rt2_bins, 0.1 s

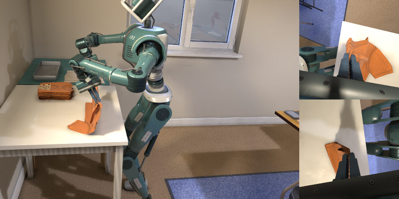R 331 -38 970, -34 -1 -94, -94 -3 34, 4. L 313 353 976, -43 -1 -90, 90 1 -43, 4. Base. Camera 320 1622 1526, -19 -90 -39, -98 17 8

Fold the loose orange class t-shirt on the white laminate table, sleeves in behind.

0 128 128 128 129 132 128 242 128 128 129 128 134 128 241 128 128 128
